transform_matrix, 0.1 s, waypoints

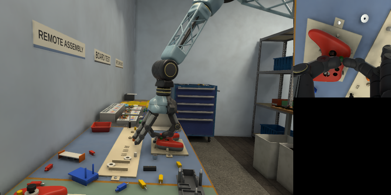R 512 -382 851, 2 0 -100, 100 -5 2, 3, tips 0 -15 158, 30 103 174, 0 11 160, -30 103 174. Camera 775 347 1103, -26 -96 -11, -97 26 3
matrix: 0.046 0.999 0.022 0.512 0.999 -0.046 0.001 -0.382 0.002 0.022 -1.000 0.851; gripper: 0.003; thumb: 0.000 -0.015 0.158; index: 0.030 0.103 0.174; middle: 0.000 0.011 0.160; ring: -0.030 0.103 0.174

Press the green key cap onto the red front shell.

matrix: 0.044 0.999 0.017 0.513 0.999 -0.044 -0.007 -0.381 -0.006 0.017 -1.000 0.861; gripper: 0.004; thumb: 0.000 -0.016 0.157; index: 0.030 0.100 0.175; middle: 0.000 0.011 0.161; ring: -0.030 0.100 0.175
